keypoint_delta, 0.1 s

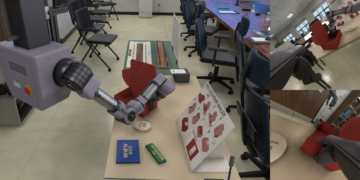R 104 855 1319, -1 100 0, -80 0 60, 3, tips 14 53 121, 23 71 125, 5 71 125, -13 71 121, -33 70 109. L -363 714 1552, 26 97 3, -95 26 -16, 32, tips 15 -23 125, 23 -70 125, 5 -70 125, -13 -71 122, -33 -71 109. Base. Camera 1664, 1 47 88, 100 -1 0

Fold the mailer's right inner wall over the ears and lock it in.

R500500500496500503504500497t501499500i500500500m500500500r500500500l500500500 L500500500495502499504499501t500500500i500500501m500500500r500500500l500500500 B500500500
